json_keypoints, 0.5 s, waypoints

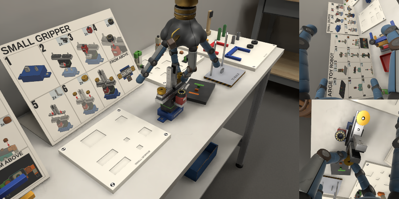R 705 -207 975, 0 0 -100, 90 -44 0, 22, tips 0 -21 179, 138 0 165, -1 21 180, -131 0 169. L 659 499 1186, 51 -70 -50, -86 -48 -19, 195, tips 0 110 179, 110 0 179, 0 -110 179, -110 0 179. Camera 297 391 1387, 55 -60 -58, -75 -67 -1
{"right": {"points": [705.2, -207.0, 1095.5, 686.3, -197.4, 975.5, 723.9, -215.8, 975.4], "thumb": [0.0, -20.7, 179.5], "index": [137.9, 0.0, 164.6], "middle": [-1.4, 20.8, 179.6], "ring": [-131.2, 0.0, 168.7]}, "left": {"points": [597.9, 583.4, 1245.8, 566.6, 447.1, 1165.5, 750.8, 551.3, 1205.7], "thumb": [0.0, 109.8, 178.8], "index": [109.9, 0.0, 178.8], "middle": [0.0, -109.9, 178.8], "ring": [-109.9, 0.0, 178.8]}}

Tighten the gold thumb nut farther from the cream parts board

{"right": {"points": [704.4, -207.7, 1094.8, 681.9, -219.2, 974.7, 727.5, -194.9, 975.0], "thumb": [0.0, -26.1, 178.4], "index": [140.9, 0.0, 162.6], "middle": [-0.1, 25.9, 178.5], "ring": [-136.2, 0.0, 164.7]}, "left": {"points": [597.6, 582.9, 1245.6, 566.2, 446.7, 1165.3, 750.4, 550.8, 1205.5]}}
